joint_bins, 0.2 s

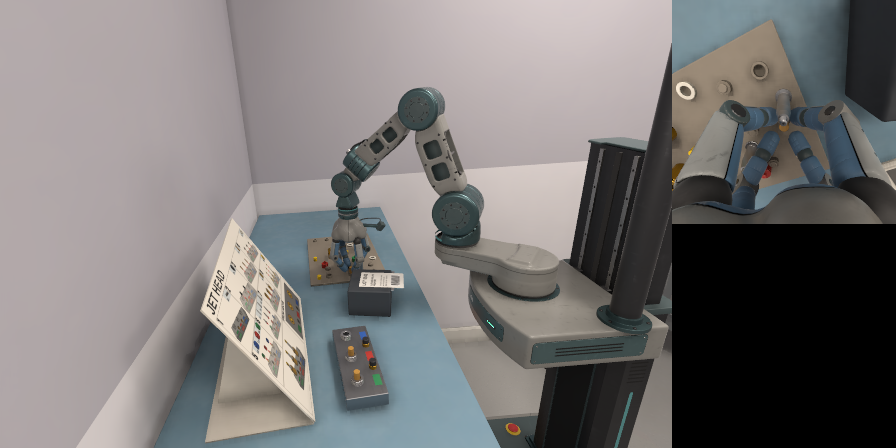R joints 40 -10 14 126 0 40 -54, 455 -260 43, 0 0 -100, 91 41 0, 24, tips 0 -22 158, 22 0 158, 0 21 157, -22 0 157. Torso joints 594. Base. Camera 521 764 568, -2 -94 -35, -100 5 -6

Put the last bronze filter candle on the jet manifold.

128 128 130 129 128 125 128 38 128 128 128 128 128 128 128 128 128 128 128 128 128 128 128 128
